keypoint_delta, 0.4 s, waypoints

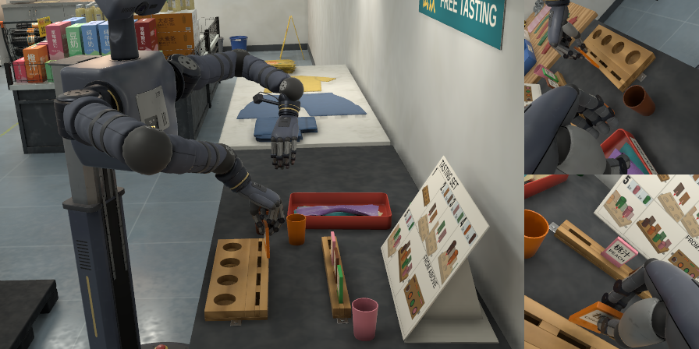R -15 668 1418, 0 100 0, 100 0 -2, 3, tips 15 37 125, 24 53 126, 7 56 126, -10 43 56, -22 41 51. L 30 606 1745, 0 100 0, 26 0 97, 34, tips 15 -22 124, 21 -71 125, 4 -71 125, -12 -72 122, -28 -73 109. Base. Camera 785, -1 35 94, 100 4 0

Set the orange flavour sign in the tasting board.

R481505497504500500495500500t504519494i496487494m499492496r500500500l501499501 L500500500502500505499500496t500500500i500500500m500500500r500500500l500500500 B500500500
